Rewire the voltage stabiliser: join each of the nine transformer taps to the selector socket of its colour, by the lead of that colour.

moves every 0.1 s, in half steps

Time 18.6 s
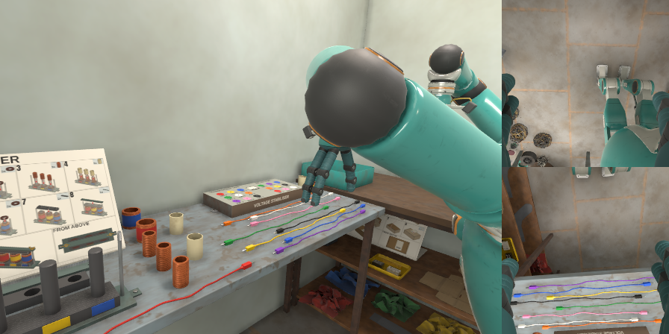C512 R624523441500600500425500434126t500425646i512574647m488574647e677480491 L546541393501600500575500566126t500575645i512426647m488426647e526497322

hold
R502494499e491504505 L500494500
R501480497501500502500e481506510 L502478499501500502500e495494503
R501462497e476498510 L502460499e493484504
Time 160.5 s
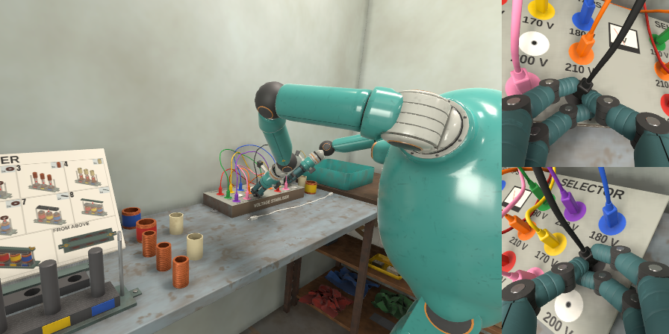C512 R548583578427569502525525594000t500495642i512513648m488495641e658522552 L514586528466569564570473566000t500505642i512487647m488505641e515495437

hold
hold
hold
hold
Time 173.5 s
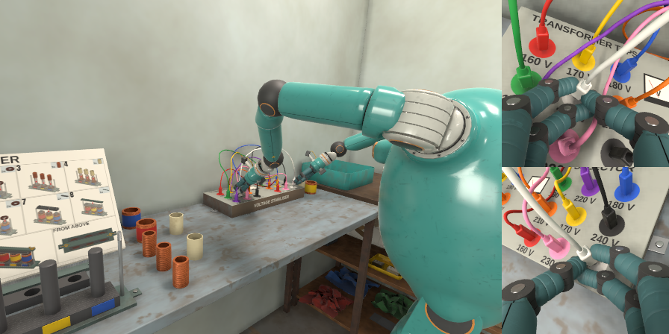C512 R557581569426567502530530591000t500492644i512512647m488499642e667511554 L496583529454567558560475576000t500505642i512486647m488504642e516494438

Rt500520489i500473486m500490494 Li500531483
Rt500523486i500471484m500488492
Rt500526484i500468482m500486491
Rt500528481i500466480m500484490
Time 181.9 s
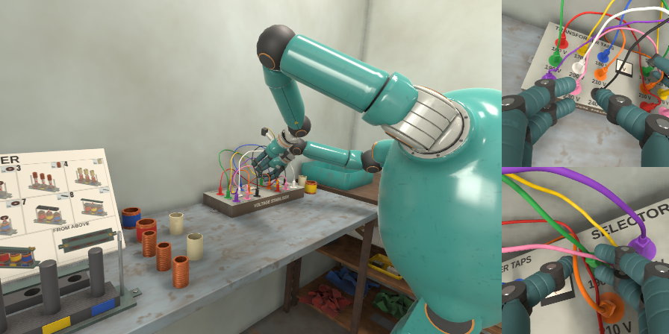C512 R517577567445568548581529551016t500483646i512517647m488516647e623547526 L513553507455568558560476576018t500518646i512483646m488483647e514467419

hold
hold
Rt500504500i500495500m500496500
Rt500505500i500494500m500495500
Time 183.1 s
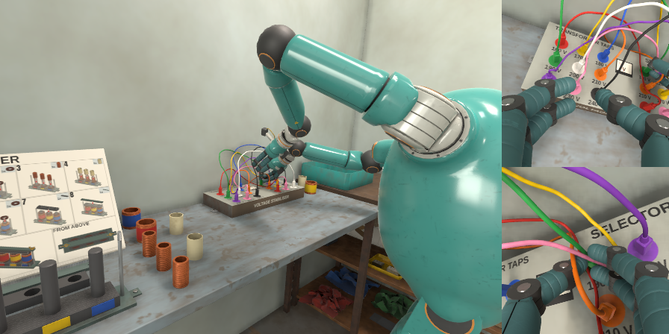C512 R517578567445568548581529551000t500494646i512511648m488512647e622547525 L513553507455568558560476576018t500518646i512483646m488483647e514467419

R500504500t500506497i500491497m500493498
R500510500t500506496
R500518500
R500526500
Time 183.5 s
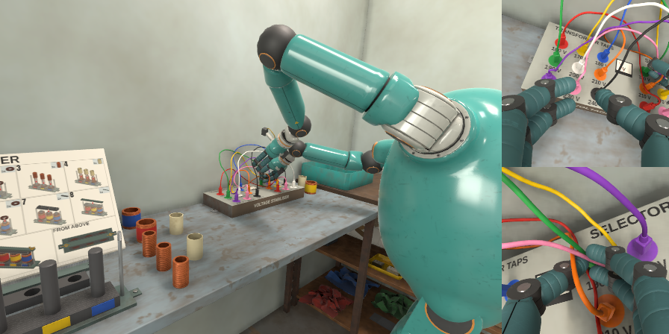C512 R517579567445568549581529551000t500494646i512509647m488511647e622547525 L513553507455568558560476576018t500518646i512483646m488483647e514467419

R500532500
R500534500
R499536498
R499536498
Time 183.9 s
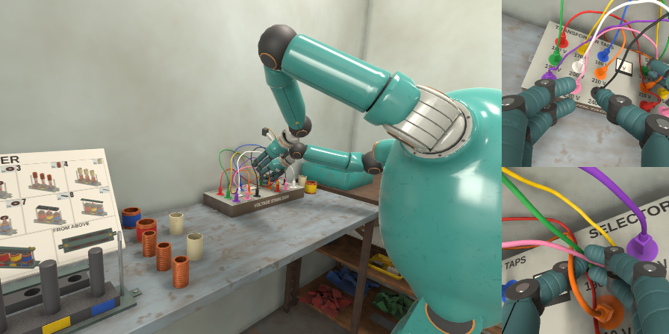C512 R517580567444566550581530551000t500494645i512507646m488510646e623548524 L513553506455568558560476576018t500518646i512483646m488483647e514467419

R497538499
hold
hold
hold
R499526498
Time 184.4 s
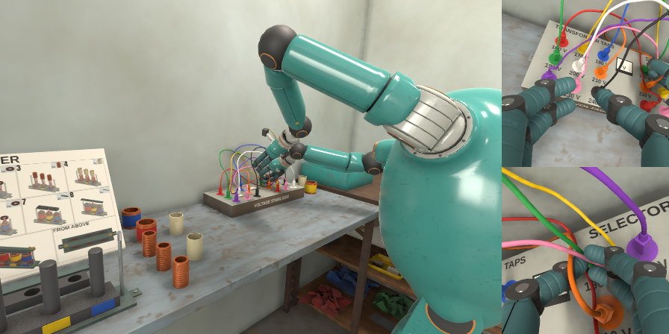C512 R517580567444566550581530551000t500494645i512507646m488510647e623548524 L513553506455568558560476576018t500518646i512483646m488483647e514467419

R499518498e500494504
R497512499
R497508499
R497506499t500502499i500498499m500498499
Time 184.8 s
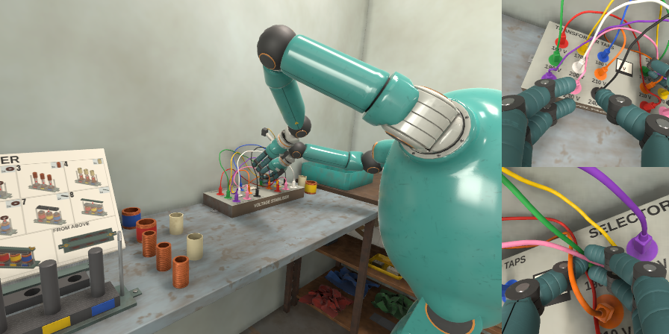C512 R517580567445568549581529551000t500494645i512507646m488510647e623547525 L513553507455568558560476576018t500518646i512483646m488483647e514467419

Rt500494500i500504500m500503500
R497506499t500489500i500509500m500506500
R499504498t500488501i500509501m500507500
R500504500t500491501i500510501m500506500
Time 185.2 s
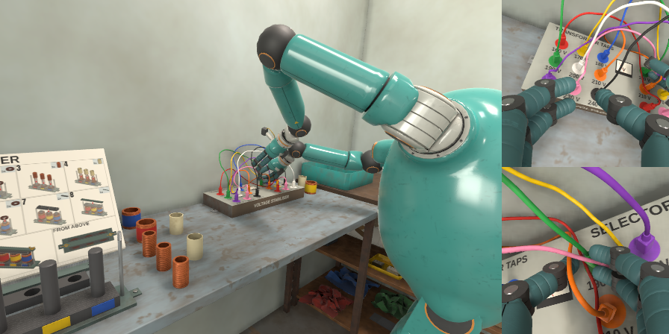C512 R517579567445568548581529551013t500484646i512513646m488515647e622547525 L513552507455568558560476576018t500518646i512483646m488483647e514467419

R503504501t500496500i500508501m500505500
R507498496t500499500i500507501
R514488493i500505501
R525480487
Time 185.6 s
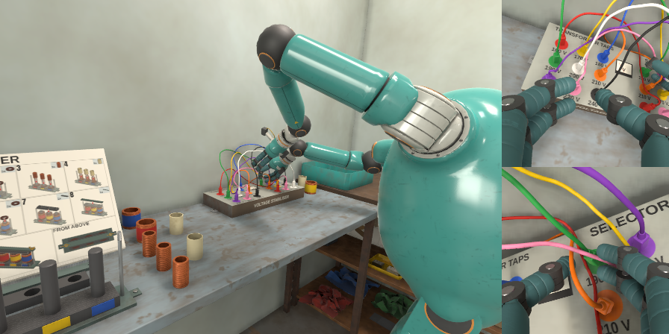C512 R519577566445568548581529551020t500482646i512519647m488519647e624547526 L513552507455568558560476576018t500518646i512483646m488483647e514467419

R534474482i500502500m500499500
R538472482i500499500
R540476486i500497500
R533484489i500496500m500499500
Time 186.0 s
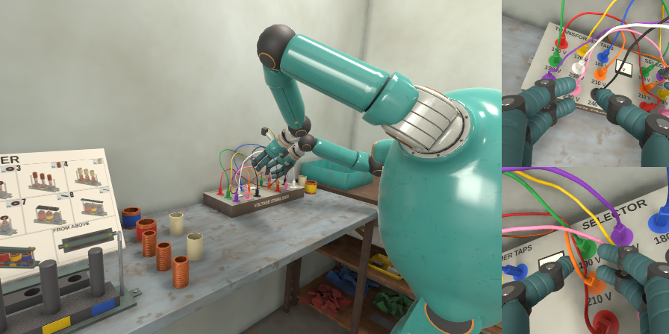C512 R527572563445568548581529551019t500482646i512519647m488518646e631551529 L513552507455568558561476576018t500518646i512483646m488483647e514467419

R521490493
R510496497
Rt500501499
hold
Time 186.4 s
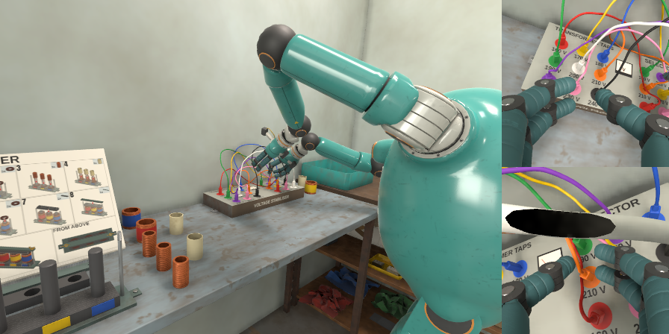C512 R529570562445568548581529551018t500482646i512517647m488517646e633552529 L513552507455568558560476576018t500518646i512483646m488483647e514467419

R500502500t500502499
hold
hold
Rt500501500
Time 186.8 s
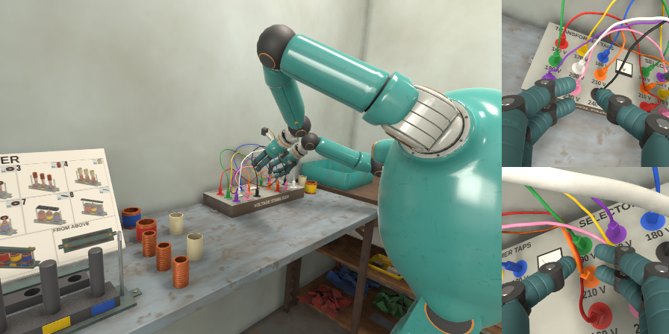C512 R529570562445568548581529551017t500482645i512517647m488517646e633551529 L513553507455568558560476576018t500518646i512483646m488483647e514467419

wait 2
Rm500500501
hold
R504498507
R507494517
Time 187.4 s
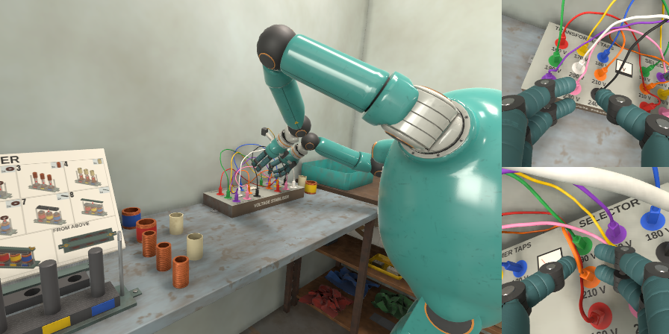C512 R529570562445568548581529551017t500483645i512517647m488517647e633551529 L513553507455568558560476576018t500518646i512483646m488483647e514467419

R508492532498500501500e508488516
R506496546e508484519
R500508552t500501500m500500499e504486512
R490524546e495492503
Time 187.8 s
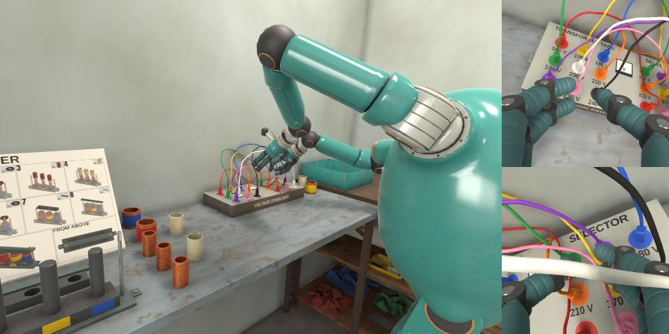C512 R530570571445568547581530551016t500483645i512517647m488515647e634549532 L513553507455568558560476576018t500518646i512483646m488483647e514467419

R486534534501500502500t500500501e491496496
R487542523t500499501
R490530515t500499500
R495524507
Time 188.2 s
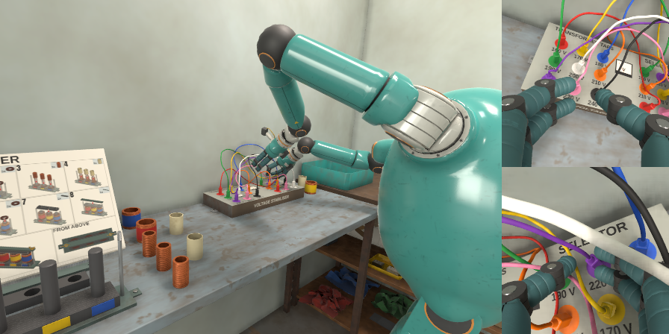C512 R527577577444568548581531551016t500483646i512516647m488516646e632548531 L513553507455568558560476576018t500518646i512483646m488483647e514467419

R496514502
hold
R500502500i500500499
Rt500501500i500498499
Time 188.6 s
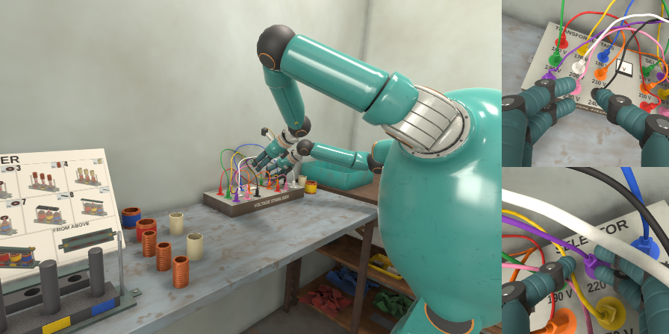C512 R527579577444568548581531551017t500482646i512516647m488516646e631549531 L513553507455568558560476576018t500518646i512483646m488483647e514467419

Rt500505500i500495500m500496501
hold
R502500499t500505500i500496500m500495500
Rt500505500i500495500m500494500
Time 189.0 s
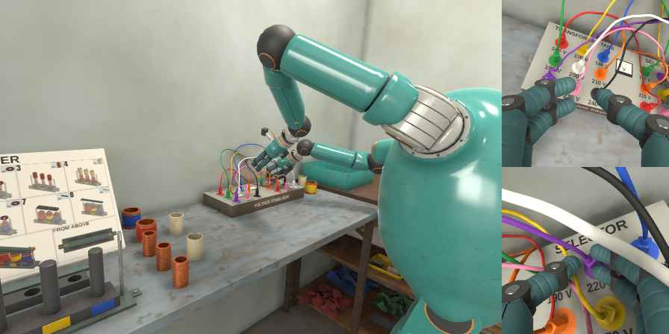C512 R527579577444568548581531551008t500487646i512512647m488513647e632549531 L513553507455568558560476576018t500518646i512483646m488483647e514467419

Rt500505500i500495500m500500499
Rt500505500i500495500
Rt500505500i500495500
Rt500505500i500497500m500501500
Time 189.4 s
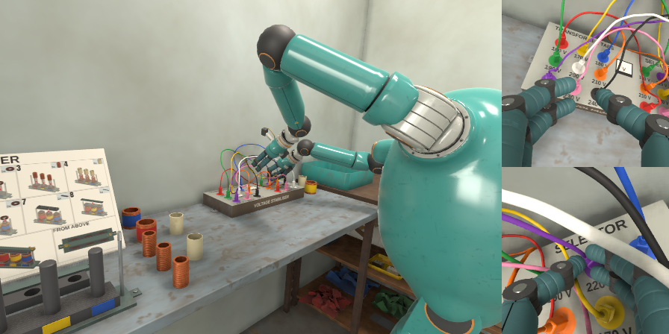C512 R527579577444568548581531551001t500492646i512508647m488512646e632549531 L513553507455568558560476576018t500518646i512483646m488483647e514467419

Rt500509496i500492497m500493498
Rt500522486i500481490m500481492
Rt500529480i500474486m500476489
Rt500522486i500478489m500482492
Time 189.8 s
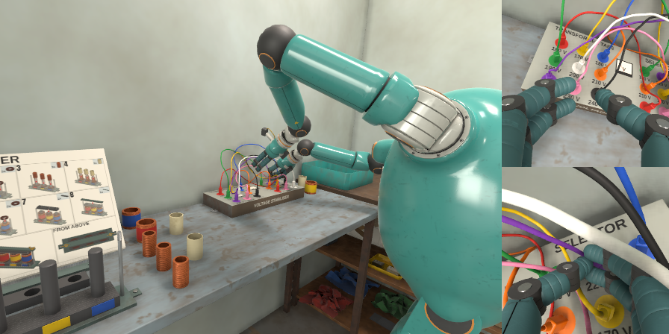C512 R527579577444568548581531551000t500499643i512506647m488506644e632549531 L513553507455568558560476576018t500518646i512483646m488483647e514467419

Rt500519488i500480489m500485493
Ri500479489
R499502503t500520487i500479488m500486493
Ri500478488m500485493
R499506503t500522485i500478487m500485492
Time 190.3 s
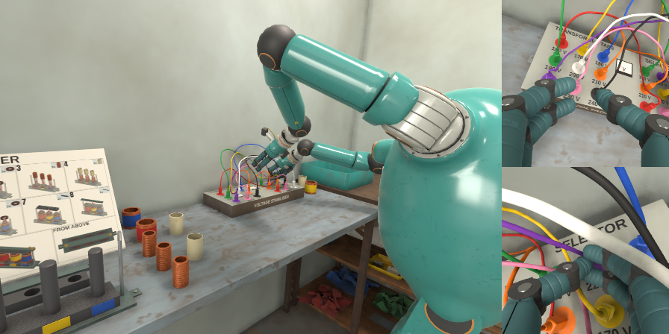C512 R527579577444568548581531551000t500499643i512506647m488504644e632549531 L513553507455568558560476576018t500518646i512483646m488483647e514467419

R498514501
R498520501t500523485i500476487m500484492
R499528503
R499532503t500524483i500475485m500484491
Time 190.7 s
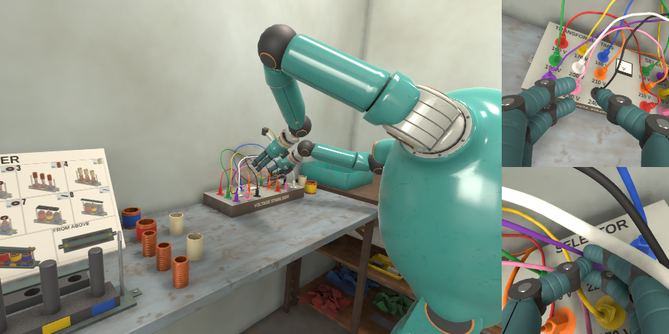C512 R527579577443567548580531551000t500499643i512506647m488503643e632549530 L513553506455568558560476576018t500518646i512483646m488483647e514467419

R501534502m500484491
R501536502t500525482i500474484m500483490
Ri500473484
Rt500526481m500482490
R500534504
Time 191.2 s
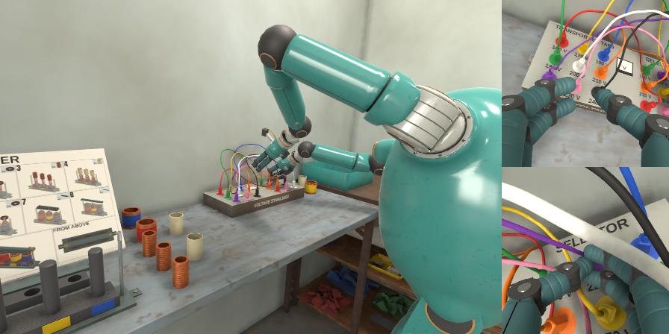C512 R527579577442566549580532551000t500499642i512507647m488502643e632550530 L513553506455568558560476576018t500518646i512483646m488483647e514467419

Rt500527480i500471483m500482489
Rm500481489
Rt500528479m500481488
R500528504
R500520504
R500514504
R500512504
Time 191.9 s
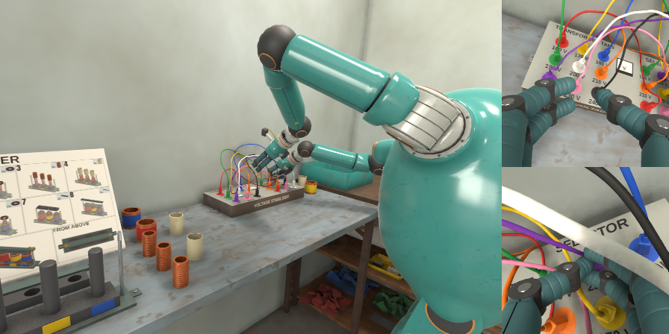C512 R527579577443567548580531551000t500499642i512507647m488501643e632550530 L513553506455568558560476576018t500518646i512483646m488483647e514467419

R500510504t500523483i500475485m500485491
Rt500507495i500489494m500498498
R501508502t500489502i500505499m500511503
Rt500483503i500510500m500514503
